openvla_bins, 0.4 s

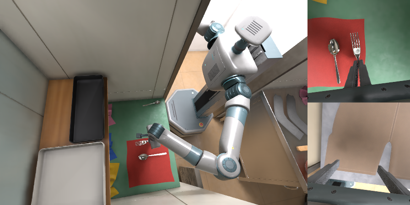R -13 -372 1172, -11 40 91, -14 -91 38, 128. L -22 247 981, -14 39 91, -25 -90 35, 6. Base. Camera 1850, 12 -40 -91

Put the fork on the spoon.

128 128 128 128 128 128 255 138 173 112 126 130 143 8 128 128 128
